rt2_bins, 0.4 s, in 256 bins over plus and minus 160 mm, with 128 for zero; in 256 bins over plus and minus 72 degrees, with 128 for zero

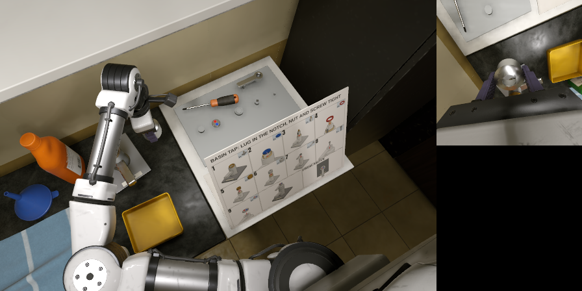R 732 116 179, -1 -2 -100, -99 16 1, 54. Base. Camera 339 104 871, 34 -17 -92, -48 -88 -1

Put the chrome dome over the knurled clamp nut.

0 145 209 133 127 128 128 152 128 128 128
